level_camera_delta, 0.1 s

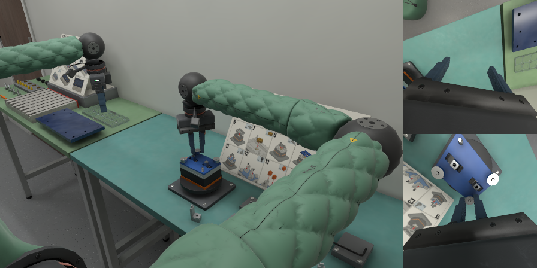R -40 518 896, 0 100 0, -97 0 -25, 19. L -378 423 1087, 0 100 0, -29 0 96, 88. Camera 1487, -2 46 89, 100 5 0

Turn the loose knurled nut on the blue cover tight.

R500500500500509500481 L500500500
